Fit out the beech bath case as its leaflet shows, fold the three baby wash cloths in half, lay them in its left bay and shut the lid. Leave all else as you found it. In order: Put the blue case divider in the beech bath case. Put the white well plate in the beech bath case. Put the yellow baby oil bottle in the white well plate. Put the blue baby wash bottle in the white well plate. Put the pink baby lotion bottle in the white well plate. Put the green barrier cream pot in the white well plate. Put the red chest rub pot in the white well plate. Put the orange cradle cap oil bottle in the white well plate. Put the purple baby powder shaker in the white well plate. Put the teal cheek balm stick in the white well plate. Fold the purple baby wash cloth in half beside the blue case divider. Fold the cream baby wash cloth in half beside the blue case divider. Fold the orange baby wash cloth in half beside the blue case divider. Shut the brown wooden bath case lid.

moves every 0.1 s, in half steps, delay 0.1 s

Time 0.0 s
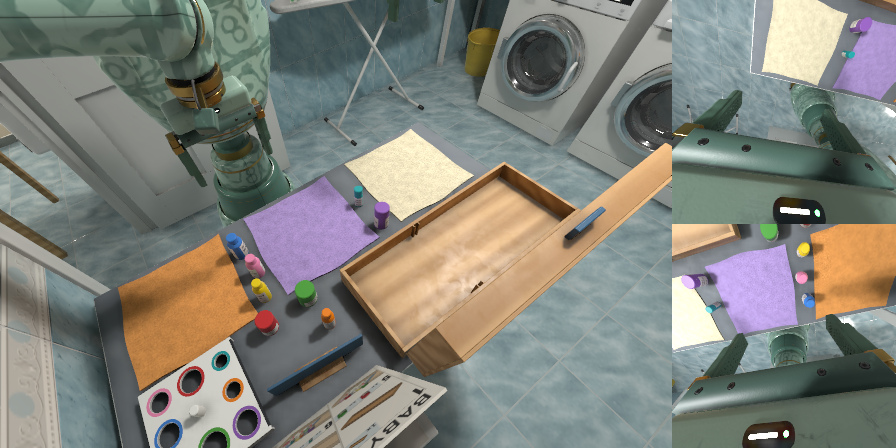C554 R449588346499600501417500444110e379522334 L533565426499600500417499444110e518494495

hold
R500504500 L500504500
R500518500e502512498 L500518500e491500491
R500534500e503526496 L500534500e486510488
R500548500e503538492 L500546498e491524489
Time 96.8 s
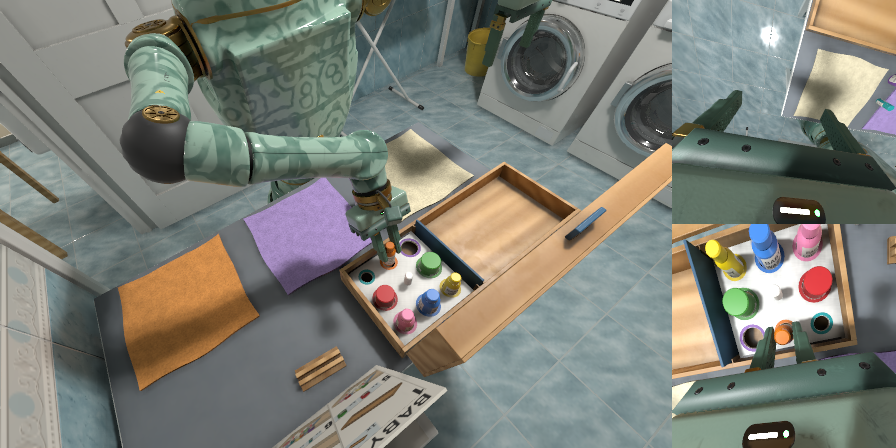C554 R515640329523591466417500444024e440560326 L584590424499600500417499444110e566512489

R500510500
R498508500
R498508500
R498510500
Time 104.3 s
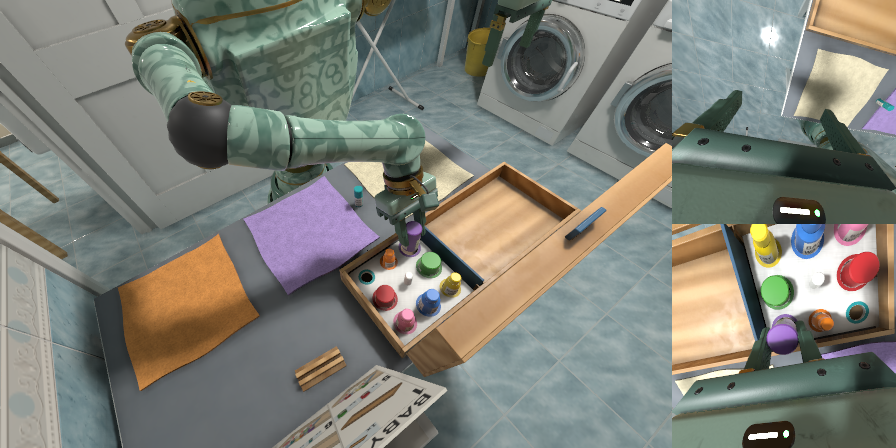C554 R527637337517595474417500444034e452559332 L584590424499600500417499444110e566512489

R500500502
R500504502
R500506502
R500508502
R498508502
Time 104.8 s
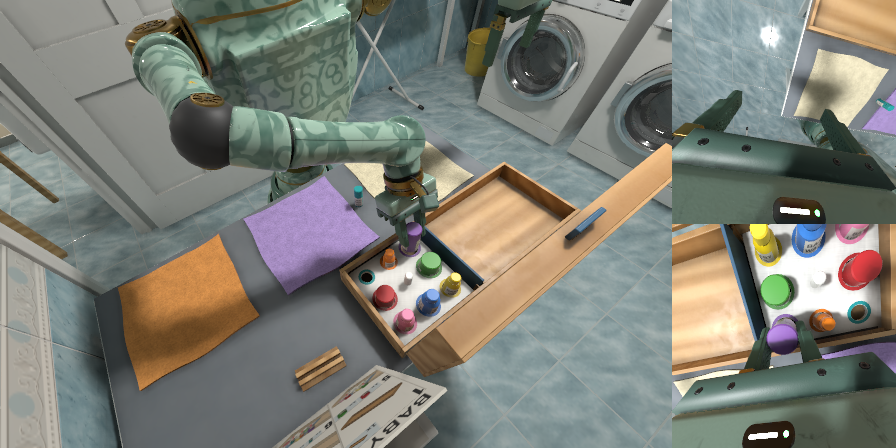C554 R527638338517595474417500444034e453560332 L584590424499600500417499444110e566512489

R498510502
R498510500
R500510500
R500510500
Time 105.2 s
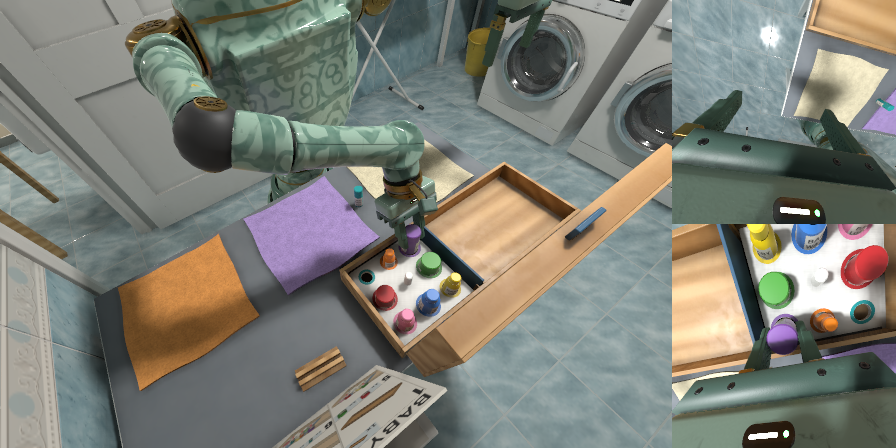C554 R527641338517595474417500444034e453561332 L584590424499600500417499444110e566512489

R500510502
R500510500
R498510500
R498510500e500514500
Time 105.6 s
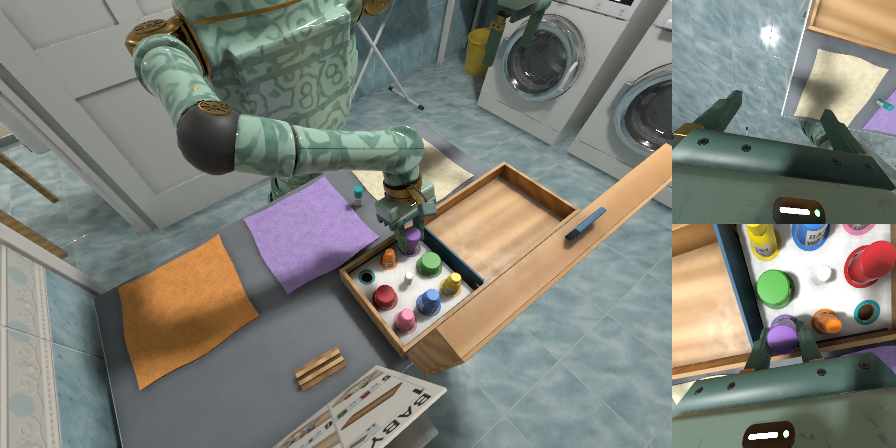C554 R527643338517595474417500444034e453563333 L584590424499600500417499444110e566512489

R500510502
R500510500
R498510500
R498508500
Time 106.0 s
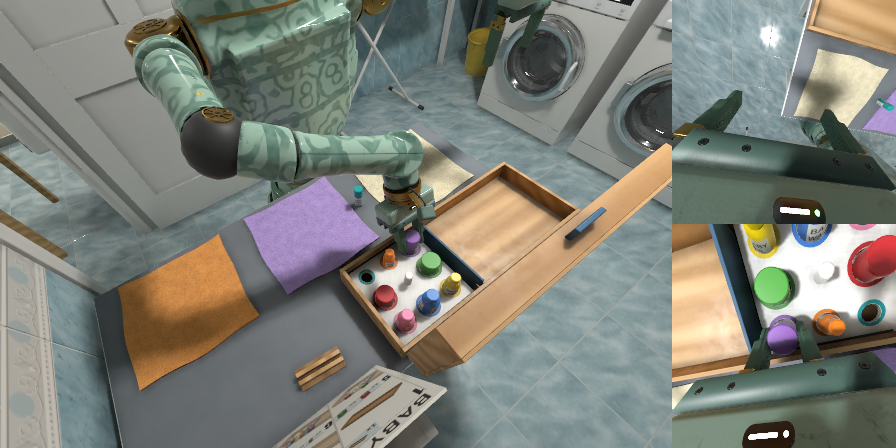C554 R527645338517595474417500444034e453565333 L584590424499600500417499444110e566512489

hold
R500498500
hold
hold
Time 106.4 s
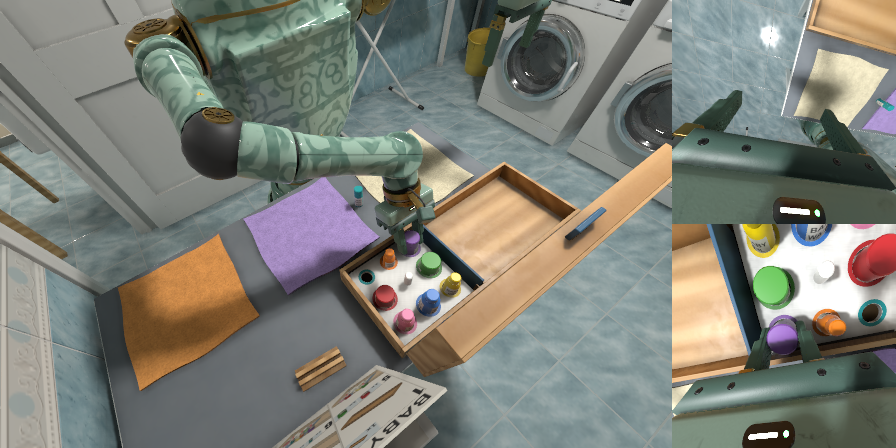C554 R527645338517595474417500444034e453565333 L584590424499600500417499444110e566512489

hold
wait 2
R498500500500500500510
R498500500500500500506
hold
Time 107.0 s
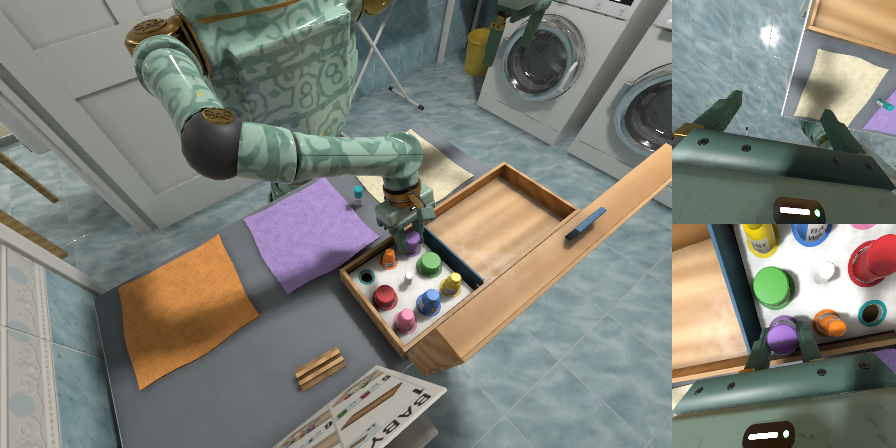C554 R527645337517595474417500444043e453565333 L584590424499600500417499444110e566512489

hold
hold
R500498502
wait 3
R498486502
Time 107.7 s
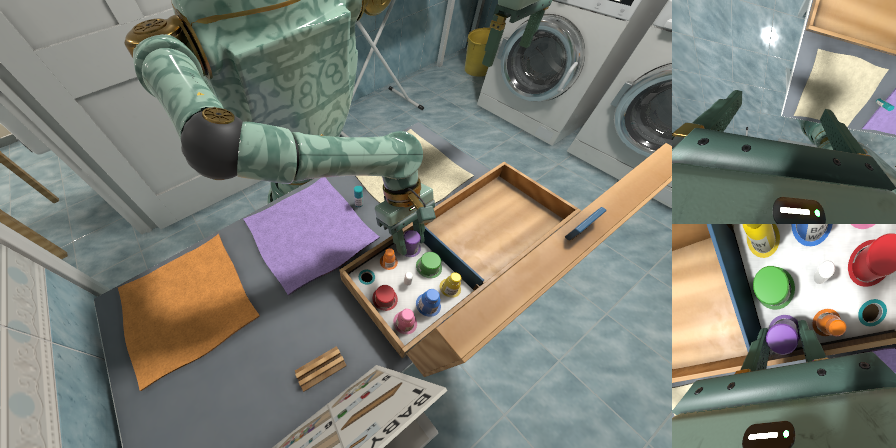C554 R527645338517595475417500444040e453565333 L584590424499600500417499444110e566512489

R495468505
R491450509
R488442518
R475448538
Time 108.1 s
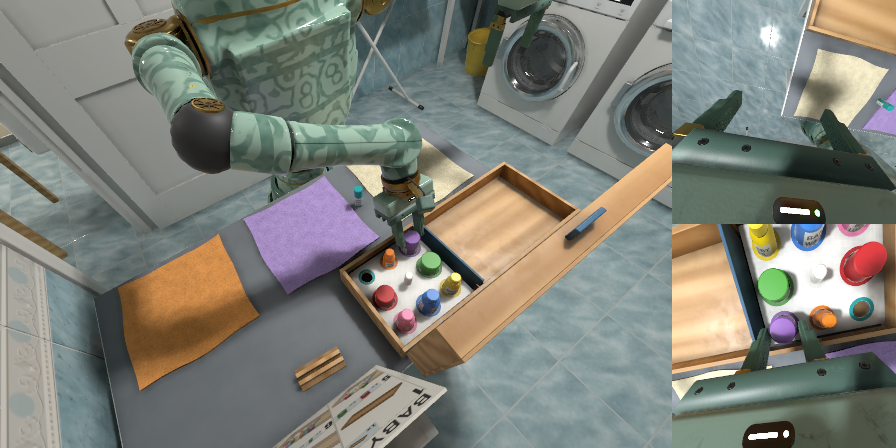C554 R526638339518595474417500444040e452561332 L584590424499600500417499444110e566512489

R457462560502500502503
R446480578
R441494586504500503500
R437500591
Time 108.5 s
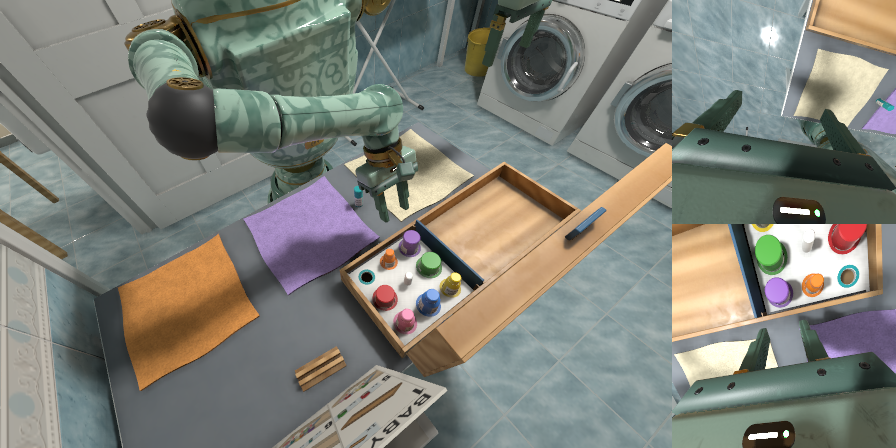C554 R517631352517595475417500444043e449554331 L584590424499600500417499444110e566512489

R437502591504500503500e506502503
R437508591
R440516584504500503500
R457532560
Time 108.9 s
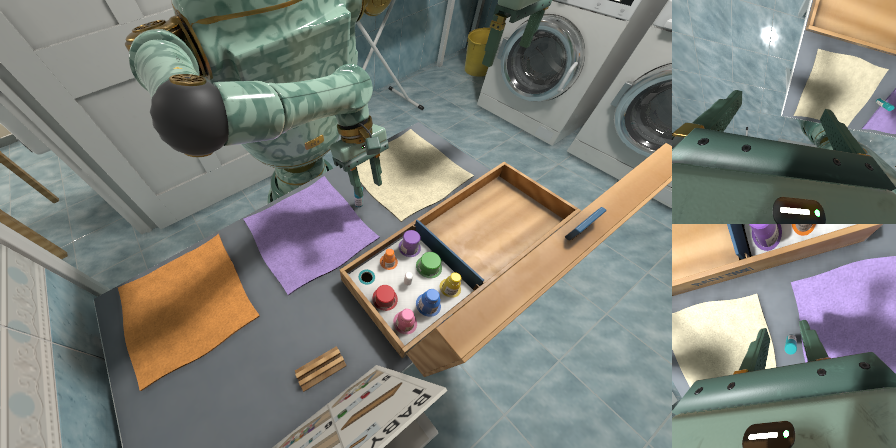C554 R505632370516596477417500444043e451553332 L584590424499600500417499444110e566512489

R476548533502500502497
R491558511500500502497
R498556502
R502546498
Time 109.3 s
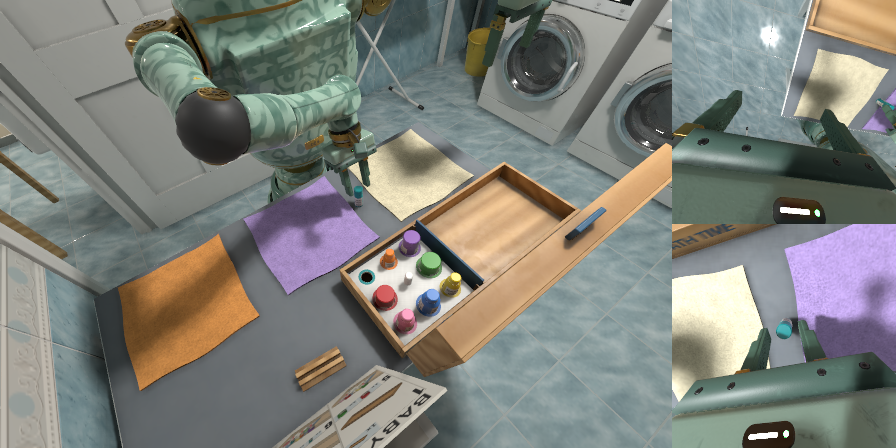C554 R501642377514597478417500444040e455559334 L584590424499600500417499444110e566512489

R502532498
R500516498
hold
hold
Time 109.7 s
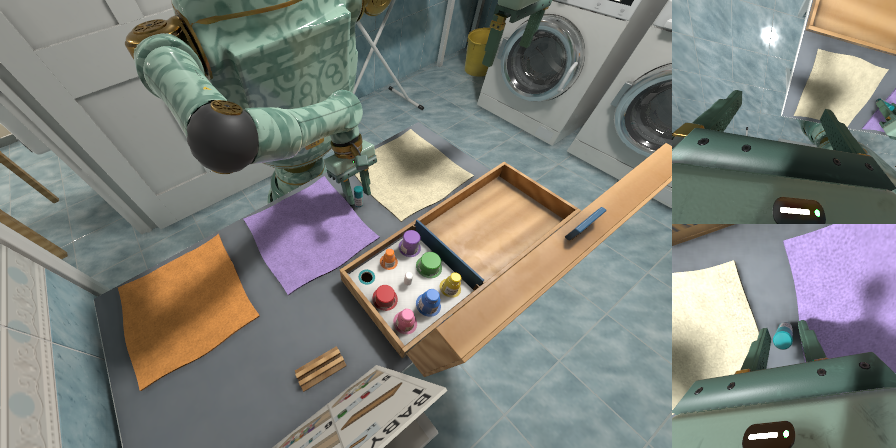C554 R501648376514597478417500444040e456564334 L584590424499600500417499444110e566512489

hold
hold
R500500500500500500460
hold
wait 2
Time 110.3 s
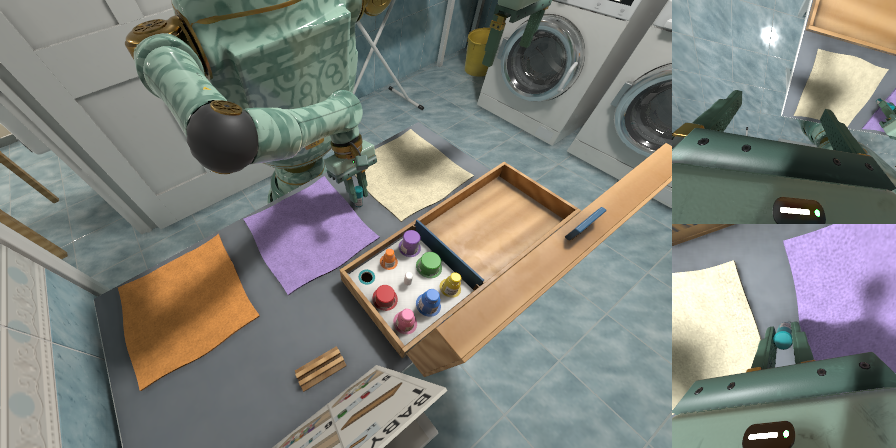C554 R501648376514597478417500444021e456564334 L584590424499600500417499444110e566512489

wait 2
R500484502
R500468500
R502450498
R503438492
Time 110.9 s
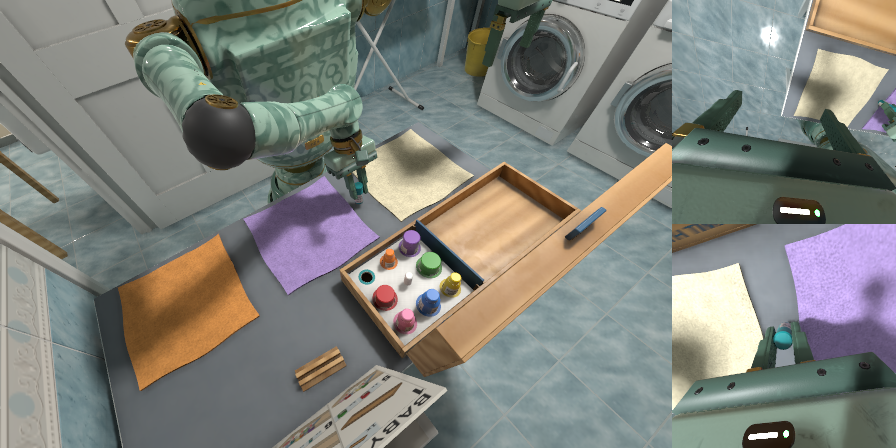C554 R501642376514597478417500444021e455560334 L584590424499600500417499444110e566512489

R503436473e468462484
R501446447
R502466421
R503484403
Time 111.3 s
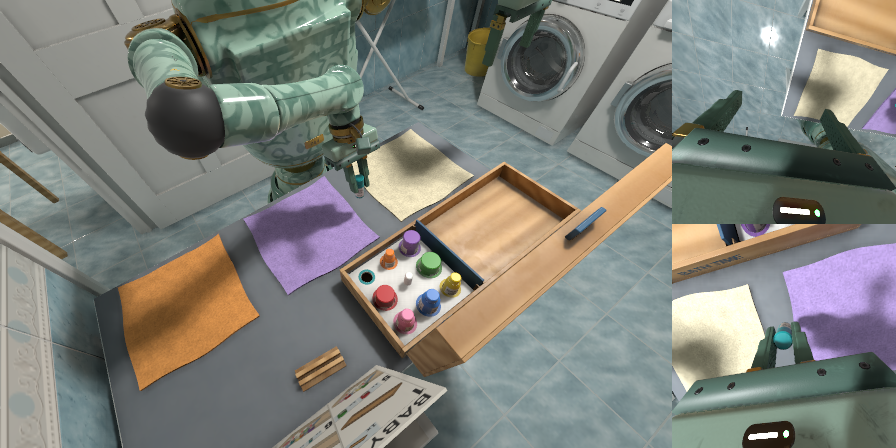C554 R502632368514597479417500444021e449554331 L584590424499600500417499444110e566511489

R502494395
R500496393
R500496393
R502496393
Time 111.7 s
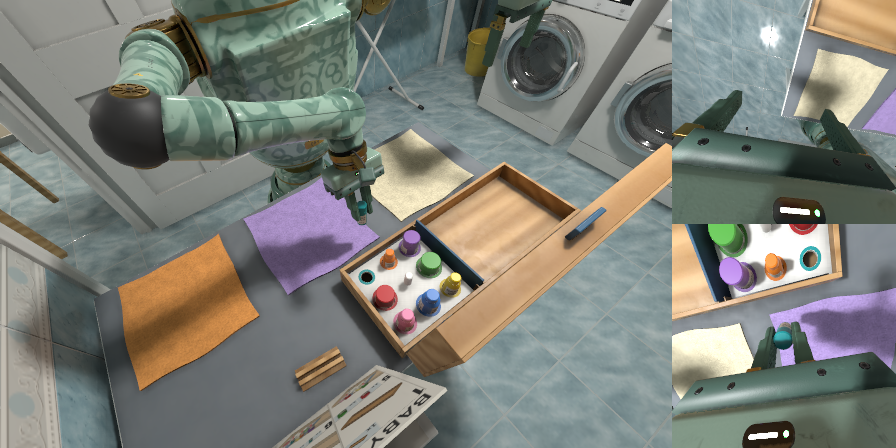C554 R502631347514597479417500444021e436552326 L584590424499600500417499444110e566511489

R502498393
R501504399
R503520427
R502532457
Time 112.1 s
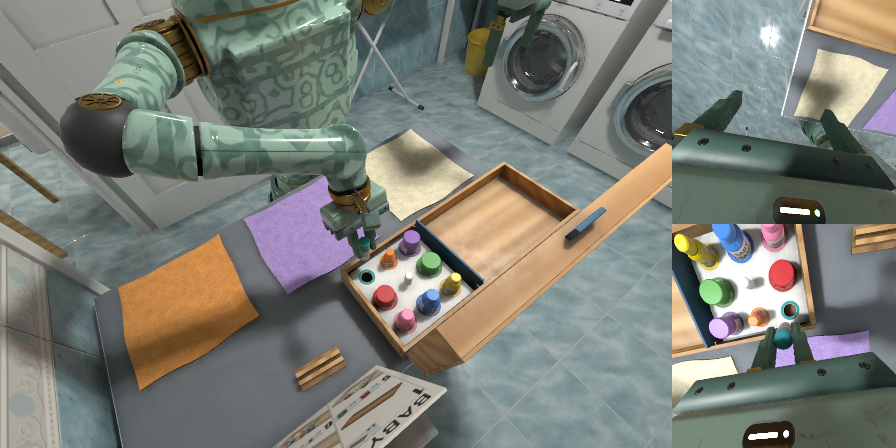C554 R502632324514597479417500444021e428554323 L584590424499600500417499444110e566511489

R504534481
R503526494
R500514498
hold
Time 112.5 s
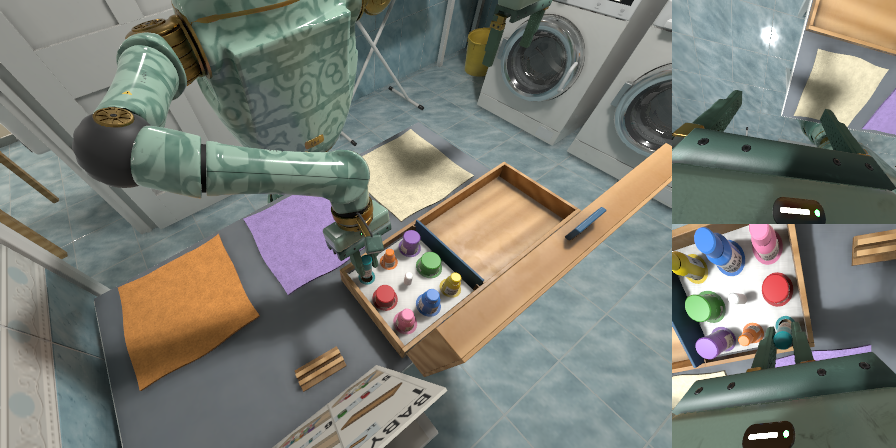C554 R503638321514597479417500444021e428557323 L584590424499600500417499444110e566511489

hold
R500498502
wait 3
R500500500
R500504502500502500500
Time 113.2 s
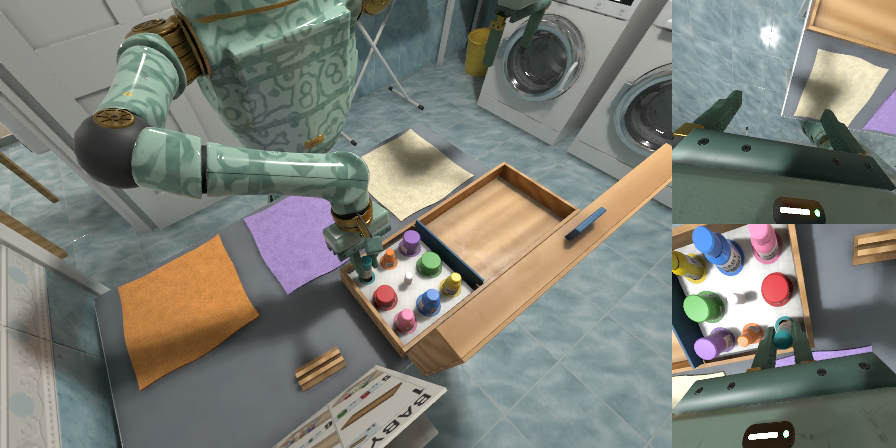C554 R503638321514597479417500444021e429557323 L584590424499600500417499444110e566511489

R500506502
R500508502
R500510500
R498510500
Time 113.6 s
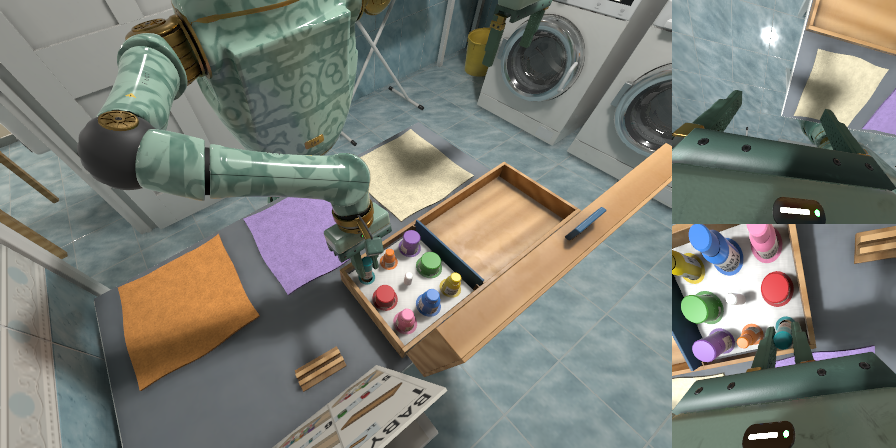C554 R503640321514597478417500444021e429558323 L584590424499600500417499444110e566511489

R498510500
R498510500
R500510500
R500510500
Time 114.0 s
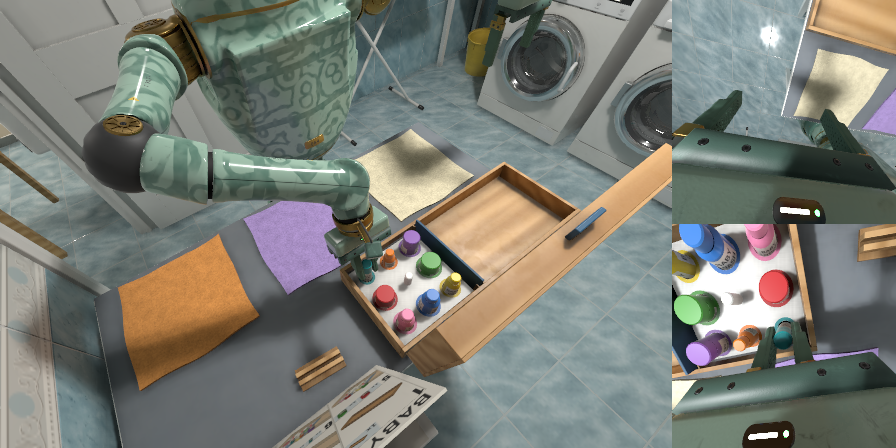C554 R503642321514597479417500445021e429559323 L584590424499600500417499444110e566511489

R500510500
R498510500
R498510502
R500510502
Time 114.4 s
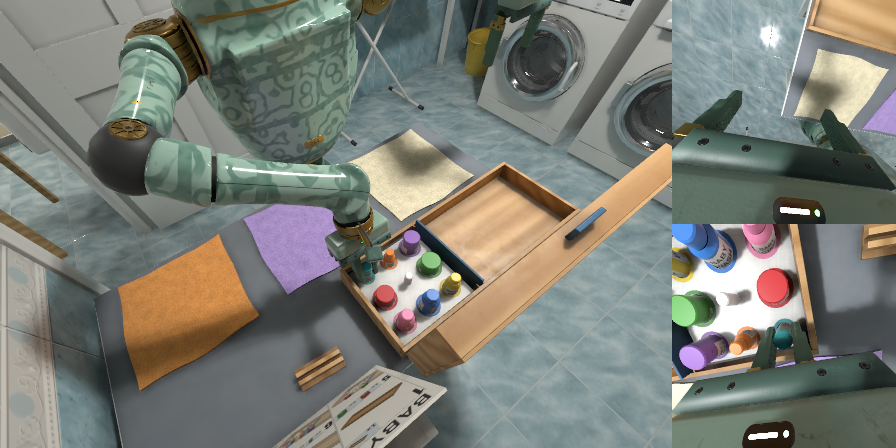C554 R503645321514597478417500445021e430561323 L584590424499600500417499444110e566511489

R500510500
R500510500
hold
R500502502
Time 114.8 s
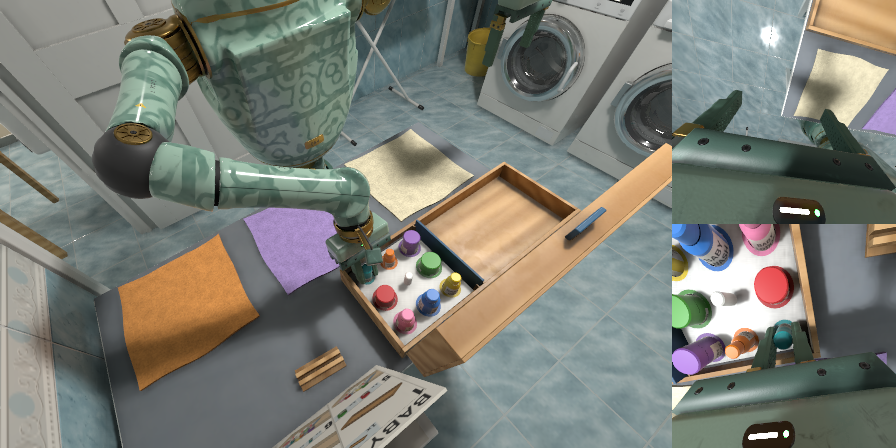C554 R503646321514597478417500445021e430562323 L584590424499600500417499444110e566511489

R500498500
hold
hold
hold
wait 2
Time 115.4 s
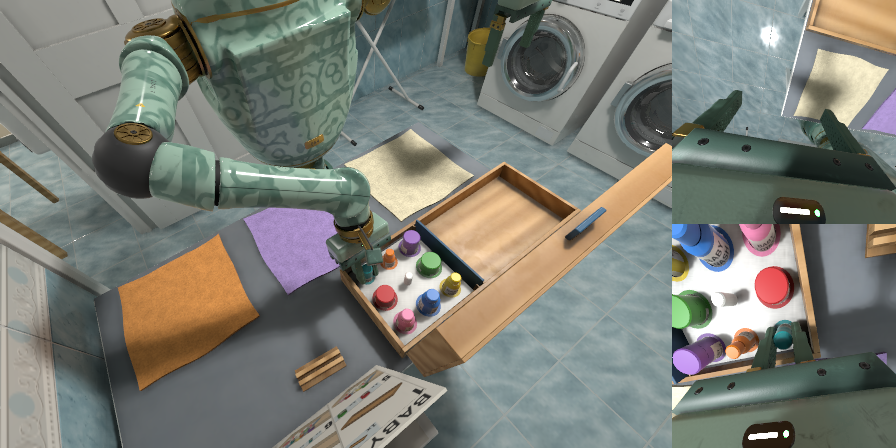C554 R503646321514597478417500445021e430562323 L584590424499600500417499444110e566511489

R498500500500500500510
R498500500500500500509
hold
hold
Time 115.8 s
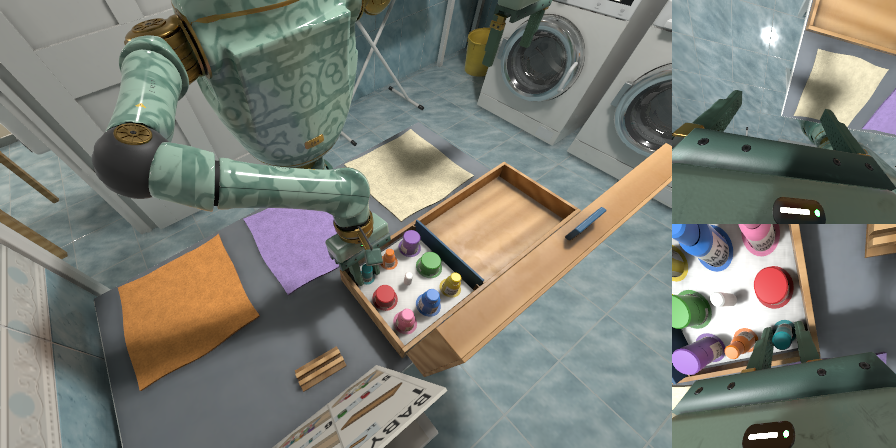C554 R503646321514597479417500445030e430562323 L584590424499600500417499444110e566511489

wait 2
R499486504
R497470506
R493450507
R489442509
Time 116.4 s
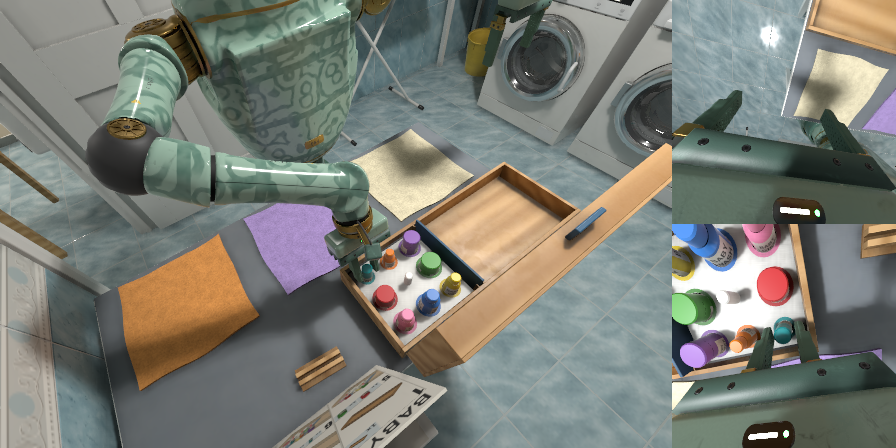C554 R503642322514597479417500445030e430560323 L584590424499600500417499444110e566511489

R481448513502508500500
R472460514504516501505
R465476511504526501500
R461488511506532501503
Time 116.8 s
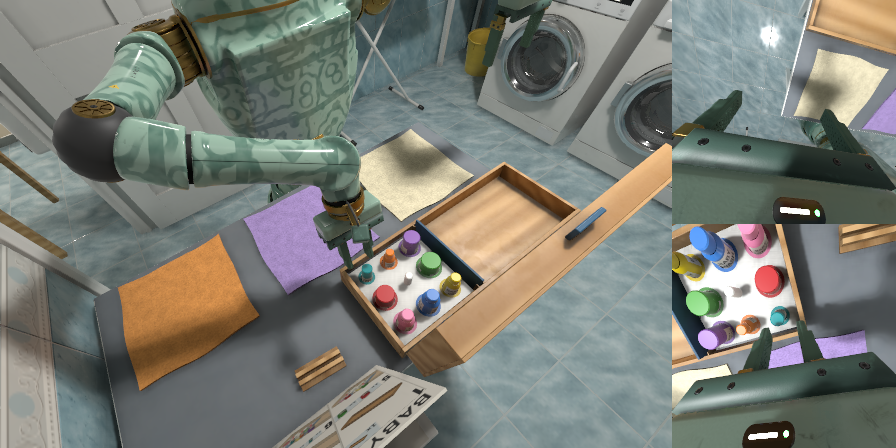C554 R498632324512597479413500451035e425554323 L584590424499600500417499444110e566511489

R457494512506536501500
R455496514506536501503
R453498514506536501500
R453500514508536501504
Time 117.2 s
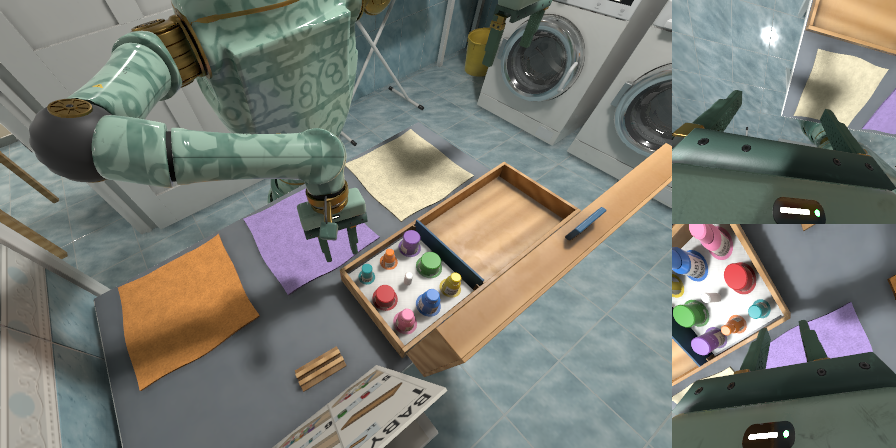C554 R488631327506598481402502478041e418553322 L584590424499600500417499444110e566511489

R455500514508536501500
R455502514506534503503
R456502516506534503500
R456502518508536501500
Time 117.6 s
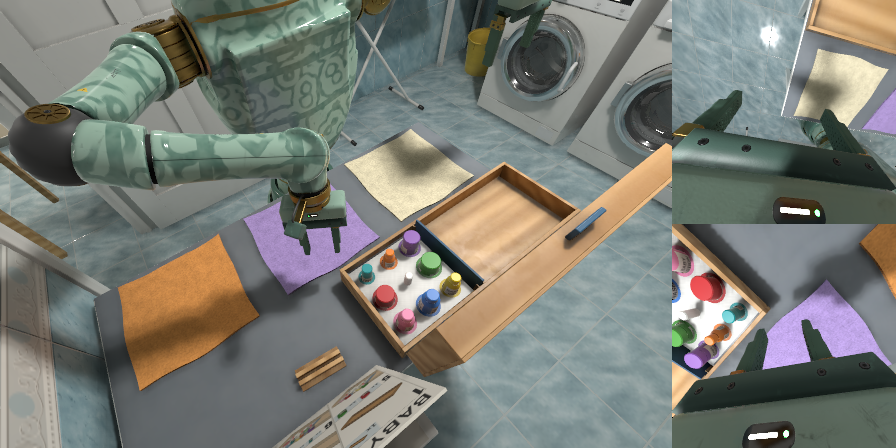C554 R480632329501599484400501500048e413553322 L584590424499600500417499444110e566511489

R456502518508536501500
R458504518506534499504
R460506519506534499500
R460506519506536497500
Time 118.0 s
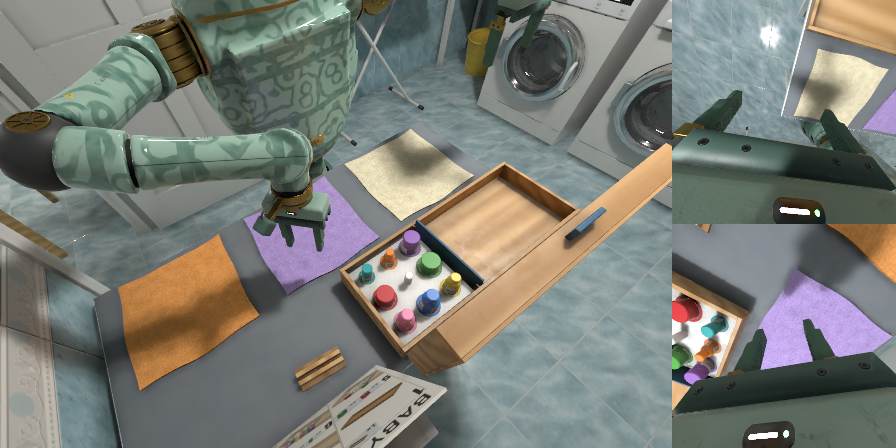C554 R471632333498599489403501526052e406555322 L584590424499600500417499444110e566511489

R460506519506536497500
R462508521506536497504
R463508523504534497500
R463510523504534497500
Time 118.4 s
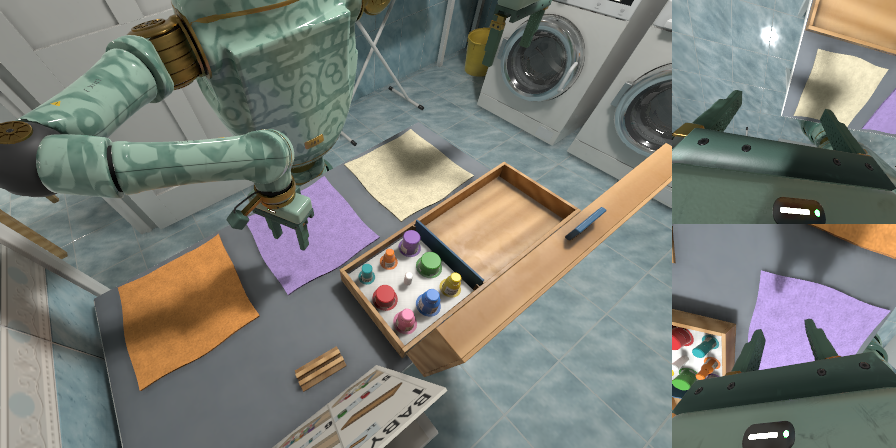C554 R462634338498600494415502553056e396559323 L584590424499600500417499444110e566511489

R463510523506536497500
R463510523506536497503
R463508523506536497500
R464508521506534497500
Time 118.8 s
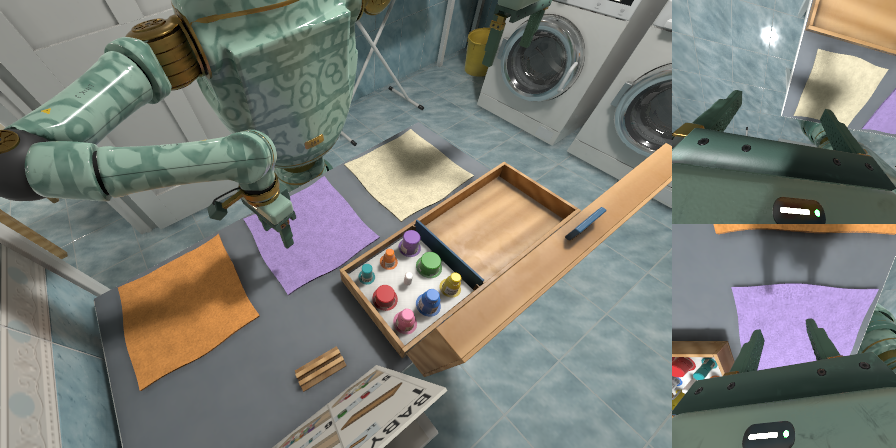C554 R455636342499600497430501571059e390562324 L584590424499600500417499444110e566511489

R470508518504528497500
R479506513504520497500
R489502508
hold
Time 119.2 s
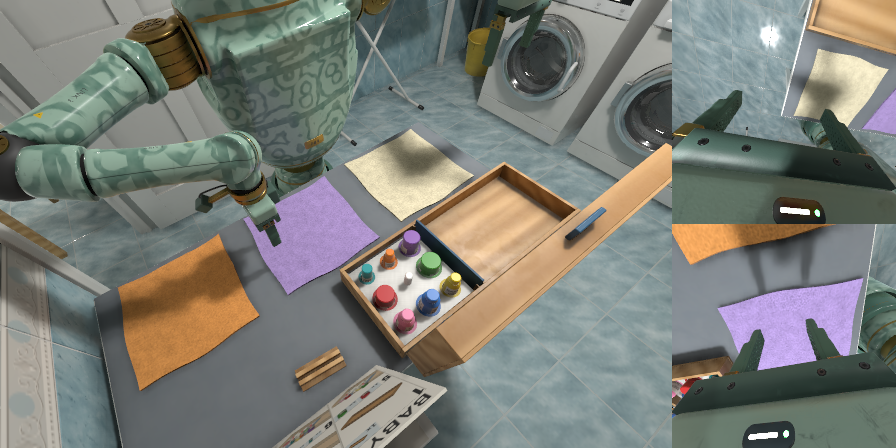C554 R450637346501600500444500583059e382564327 L584590424499600500417499444110e566511489

hold
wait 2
L503500504498498500500
L505502507496498503500
L508506511495496505500
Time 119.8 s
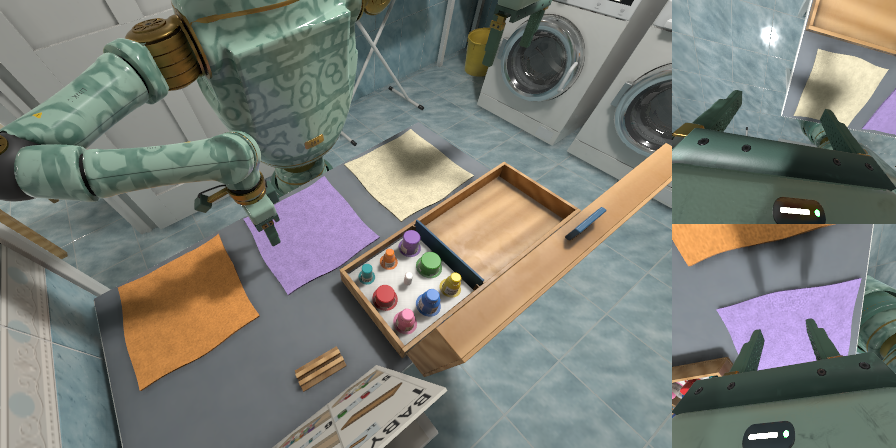C554 R450637346500600500444500583059e382564327 L584590424499600499418498443110e566512491

L510512517493494505500
L513516519489492508500e516542542
L513522519485492510500e519556550
L510530517484492514500e521564550
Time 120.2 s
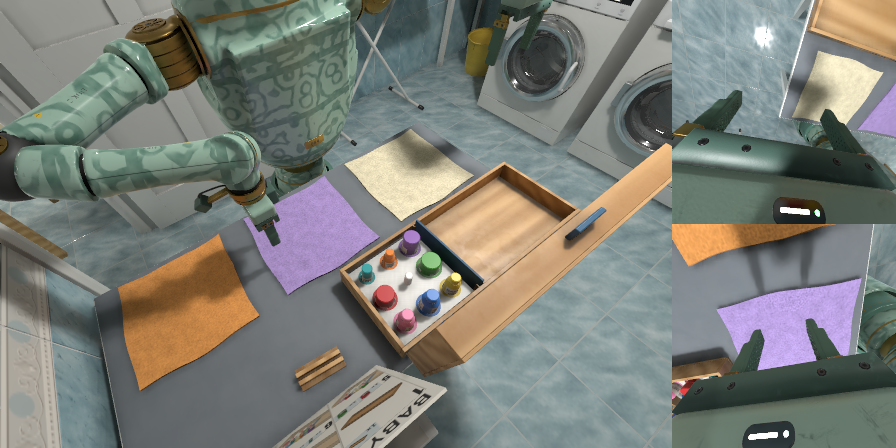C554 R450637346500600500444500583059e382564327 L587593427494600492420490440110e569520499

L506540513484494516500e522574546
L499548504482496516500e524586541
L489556493482500518500e526598533
L479560479481504521500e529606520
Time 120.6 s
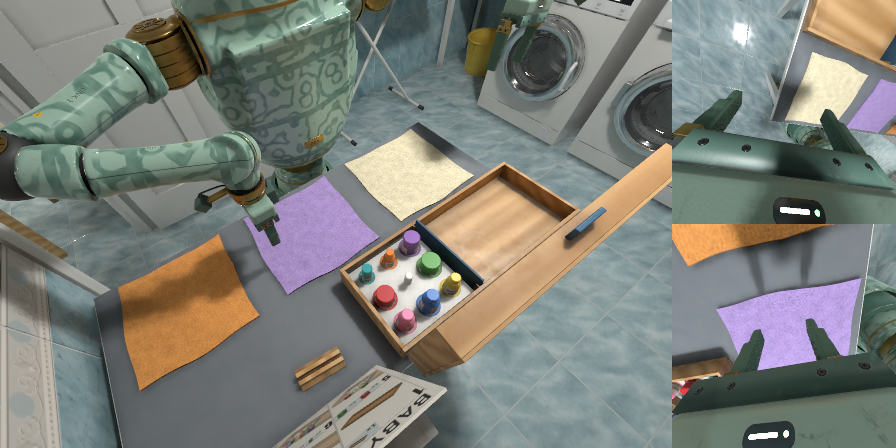C554 R450637346500600500444500583059e382564327 L588601429483596479425473440110e574538508

L467564464479508523500e529612506
L453564446479512525500e531622490
L436560426479518525500
L422552409481524521500e533620441
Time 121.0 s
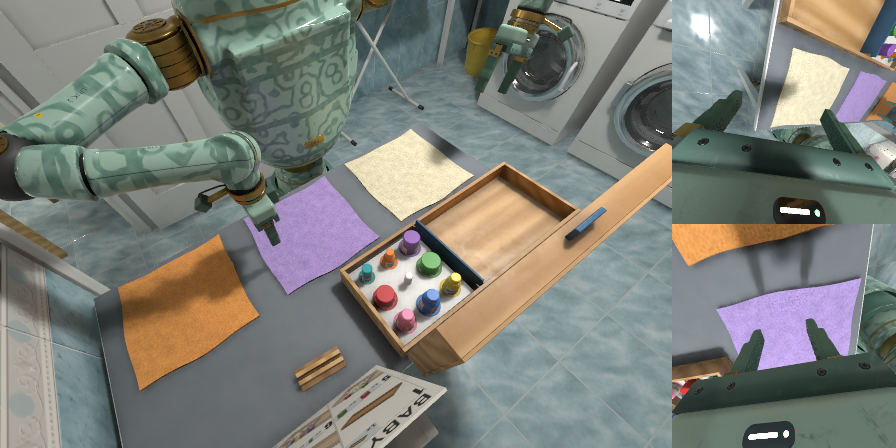C554 R450637346500600500444500583059e382564327 L580614420464588468427452451110e581563505

L406544399480530519500e530608419
L391530391480538515500e527592400
L377518389481542511500e523576382
L367506394485546506500e517556367
